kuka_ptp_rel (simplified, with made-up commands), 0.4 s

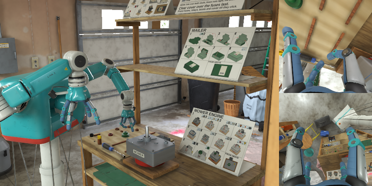R joints 73 75 -39 111 107 -113 -33, 388 -326 444, 0 1 -100, 0 100 1, 126, tips 0 -73 123, 72 0 123, 0 72 123, -72 0 123. L joints 27 100 -60 127 77 -57 -101, 272 454 142, 0 0 -100, 79 61 0, 15, tips 0 14 111, 93 0 111, 0 -14 111, -96 0 108. Torso joints 638. Base. Camera 906 -1187 751, -31 93 -21, 95 32 -2

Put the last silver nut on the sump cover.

L: PTP_REL {A1 -14.27, A2 8.28, A3 -8.81, A4 5.08, A5 -17.35, A6 19.34, A7 -14.23}
